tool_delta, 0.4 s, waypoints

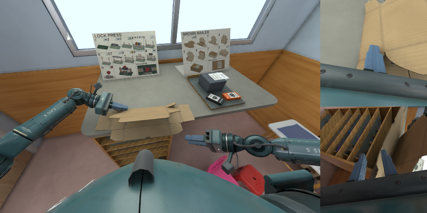R 124 417 211, -82 47 33, -51 -86 -4, 32. L -175 391 368, 92 40 5, 5 1 -100, 0. Base. Head -7 46. Camera 433, 0 72 70, 100 0 0

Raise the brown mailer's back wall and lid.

R539497516484479525500 L494499502499498499500 B500500500
